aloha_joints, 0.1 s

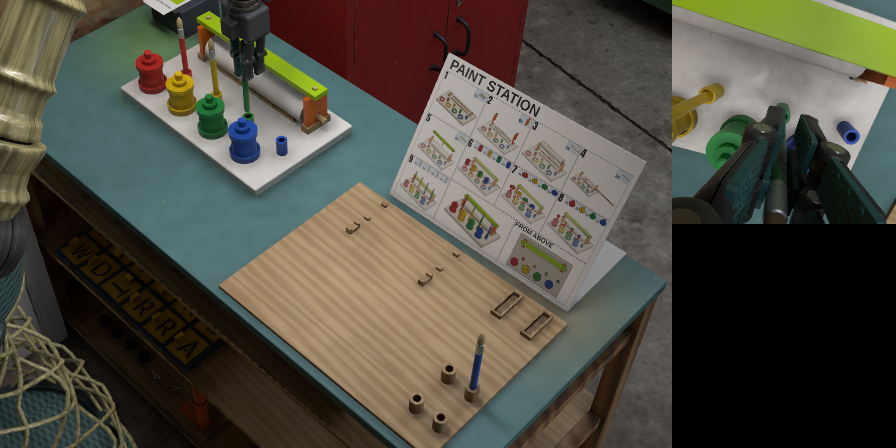R joints 140 -12 17 98 -3 -40 20, 735 31 177, 0 0 -100, 7 -100 0, 11. Torso joints 618. Base. Camera -153 -1259 1407, 44 51 -73, 76 -65 0
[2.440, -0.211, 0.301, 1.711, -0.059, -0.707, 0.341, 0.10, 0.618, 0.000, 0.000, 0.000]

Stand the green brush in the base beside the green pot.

[2.438, -0.211, 0.300, 1.711, -0.059, -0.704, 0.341, 0.00, 0.618, 0.000, 0.000, 0.000]
